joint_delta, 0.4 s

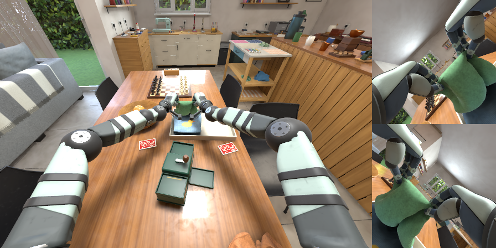R joints 107 10 41 61 -5 24 -43, 780 -47 911, 67 24 -70, 68 18 71, 1, tips 14 28 104, 19 43 106, 4 42 107, -11 39 102. L joints 97 18 65 61 0 23 -65, 782 51 910, 67 -23 -71, -69 17 -71, 2, tips 14 -28 105, 19 -43 106, 2 -42 107, -11 -39 102. Torso joints 584. Base. Head 0 42. Camera 140 0 1323, 74 0 -67, 0 -100 0

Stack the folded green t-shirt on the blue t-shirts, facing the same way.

R508506500526514504504499t504536480i495475486m501486492r500499500 L504509497526513509504498t503462479i495526485m503515491r500500500 B500500500
